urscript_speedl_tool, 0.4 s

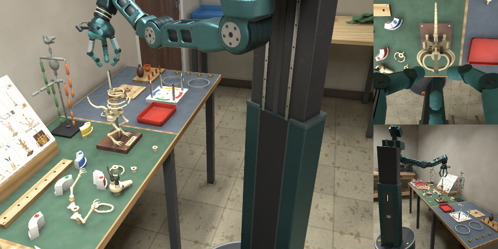R -318 453 1277, 0 100 0, 77 0 64, 37, tips 0 -26 152, 23 13 153, -23 13 152. Base. Camera 1592, -2 50 87, 100 4 0

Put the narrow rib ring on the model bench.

speedl(in_tool([-0.001, 0.001, 0.027, 0.00, 0.00, 0.00]), a=5)
rq_move(193)
set_thumb([0.000, 0.000, 0.000])
set_index([0.000, 0.000, 0.000])
set_middle([0.000, 0.000, 0.000])
set_base([0.000, 0.000, 0.000])
